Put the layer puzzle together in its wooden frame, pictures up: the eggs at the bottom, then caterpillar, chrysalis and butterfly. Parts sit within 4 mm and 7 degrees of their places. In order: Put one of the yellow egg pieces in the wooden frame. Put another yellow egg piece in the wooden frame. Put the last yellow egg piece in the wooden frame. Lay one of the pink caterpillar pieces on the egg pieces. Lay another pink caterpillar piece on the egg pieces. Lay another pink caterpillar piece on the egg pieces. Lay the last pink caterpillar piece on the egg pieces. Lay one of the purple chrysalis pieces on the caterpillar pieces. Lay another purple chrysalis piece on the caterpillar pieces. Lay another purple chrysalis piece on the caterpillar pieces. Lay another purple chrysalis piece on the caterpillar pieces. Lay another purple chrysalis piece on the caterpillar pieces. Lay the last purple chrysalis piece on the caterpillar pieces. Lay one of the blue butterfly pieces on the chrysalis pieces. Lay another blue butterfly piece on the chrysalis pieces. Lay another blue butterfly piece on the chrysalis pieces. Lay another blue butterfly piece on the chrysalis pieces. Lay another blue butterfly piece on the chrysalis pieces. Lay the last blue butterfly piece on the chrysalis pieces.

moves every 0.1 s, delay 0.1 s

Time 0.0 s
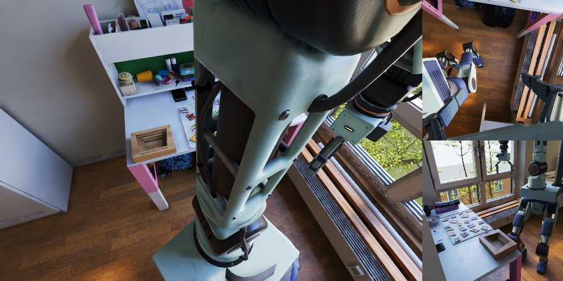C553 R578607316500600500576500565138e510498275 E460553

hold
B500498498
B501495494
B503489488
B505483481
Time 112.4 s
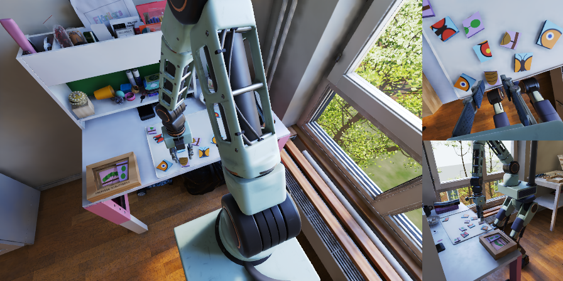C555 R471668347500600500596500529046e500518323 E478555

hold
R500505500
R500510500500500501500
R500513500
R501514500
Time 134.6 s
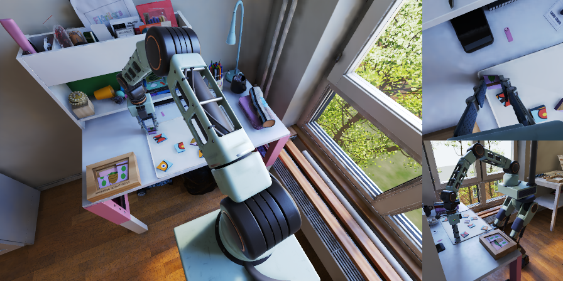C555 R428673390500600501595500531036e482552342 E478555

R494466490500484499500
R490473484500475497500
R487486480500468497500
R485495478501463497500
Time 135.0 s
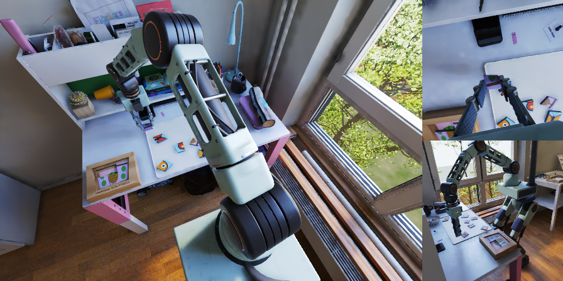C555 R425661386501600501586499552036e483545339 E478555

R486498477501462497500
R486500477502462497500
R485500477502462497500e497496494
R485500477502462498500e498496495
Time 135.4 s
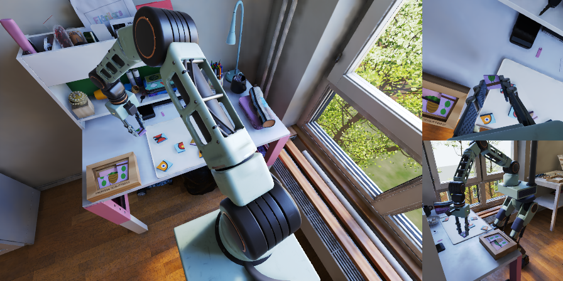C555 R419660376504600505544494589036e480542335 E478555

R485500477502462499500e498495495
R485500476503462499500e499494495
R485500476503461499500
R485500477503462500500
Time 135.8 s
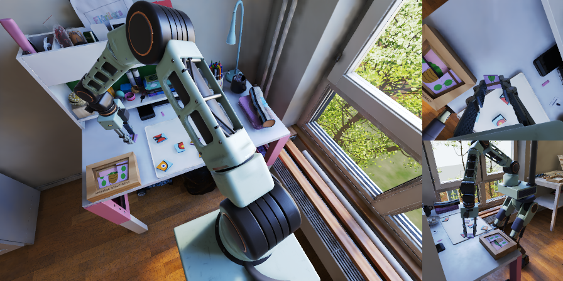C555 R412660366502599511487489599036e479540333 E478555

R485500477503461501500
R485500476503462501500
R485500476502462501500
R485500477502462502500
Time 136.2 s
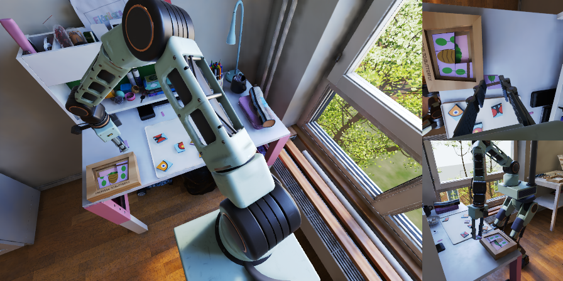C555 R406660356494599515436484575036e480538332 E478555

R485500477502462503500
R485500476502462503500
R485500476502462503500e508509512
R486501476501462503500
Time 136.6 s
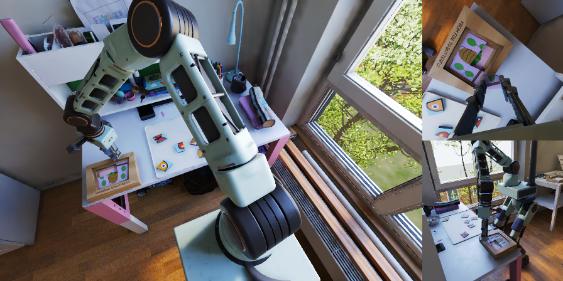C555 R399660345482598512406479527036e482538333 E478555

R486501476500462503500
R486502478500465503500
R487504481500468503500
R491504485500476503500
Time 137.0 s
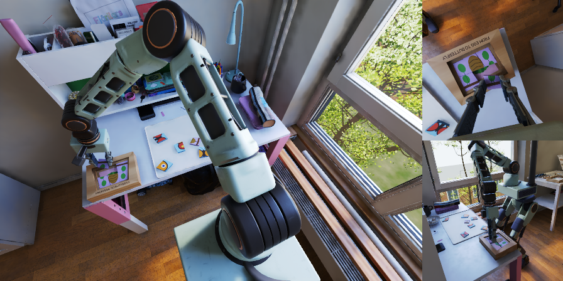C555 R394660336475597503405476479036e485545339 E478555

R495501492500486502500
R498500496500493501500
R499500499
hold
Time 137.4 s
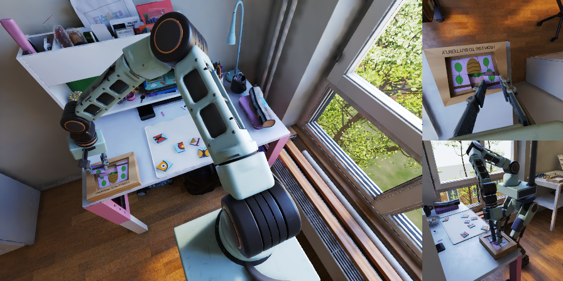C555 R390661331472596495417473450036e486550343 E478555

hold
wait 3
R500503500
R499506500
R499508500
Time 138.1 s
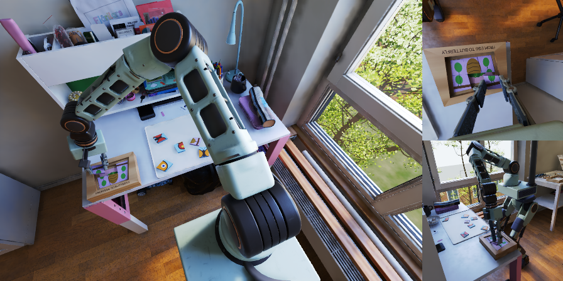C555 R390661331472596495417473451036e486550343 E478555

R500507500500501500500
R500505500
R500504500
R500504500
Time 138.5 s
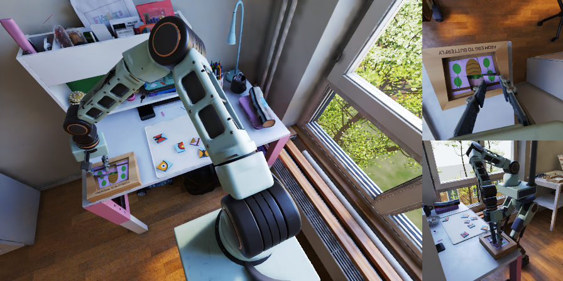C555 R390664331472596495417473451036e484551343 E478555

R500503500
R501502499
hold
R501501499499500499500
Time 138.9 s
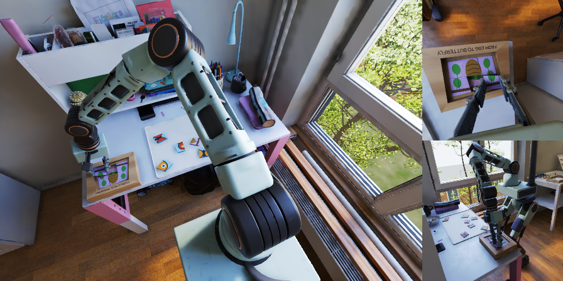C555 R390666331472596495417473451036e484552343 E478555

R500501500
R499502500498500498500
R499503500497499498500
R499504501497499498500
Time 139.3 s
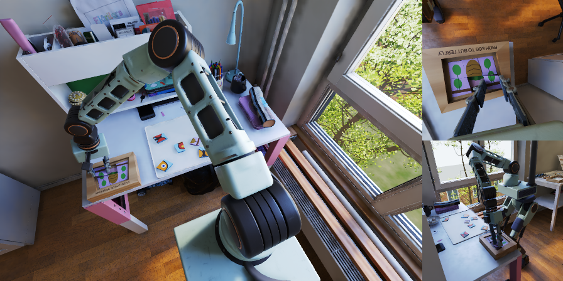C555 R390666331474596493416474452036e484553343 E478555

R500504501498500497500
R500503500499500498500
R499501500500500500510
R500500500500500500505
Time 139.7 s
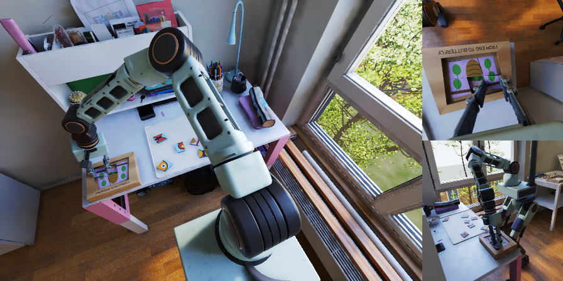C555 R390668331477597490416475452036e483557345 E478555

hold
hold
hold
R498500499
R497500499
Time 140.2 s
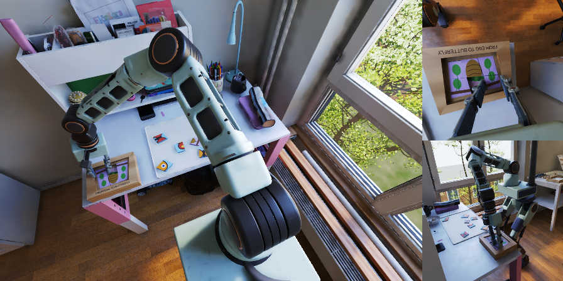C555 R390668331477597490416475452042e483557344 E478555

hold
R500500500
hold
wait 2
R500491500500500500509
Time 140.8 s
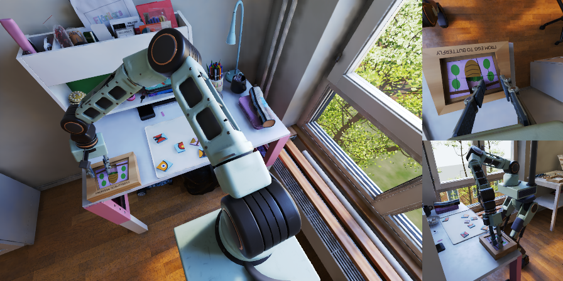C555 R389668331477597490416475452042e482557344 E478555

R500484500
R502485501500501500500
R505492502500503500500
R514496507500510499500e510489500
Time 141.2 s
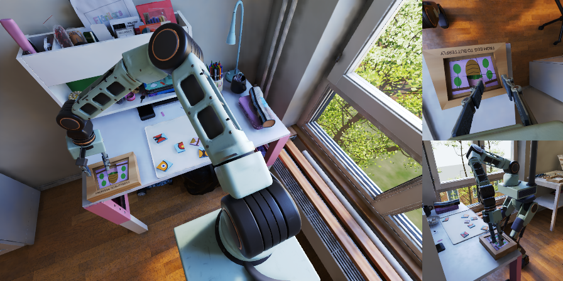C555 R389663331477597490416475452051e483554344 E478555

R525498513501518498500e515481498
R538500518501526497500
R547500522500532496500
R551500523500535496500
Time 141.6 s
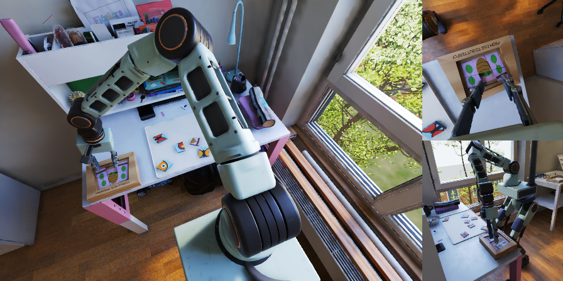C555 R400662336478597497406478475051e490546342 E478555

R552500524500536495500
R552500524499536495500
R551500524498536496500
R551500524498536496500
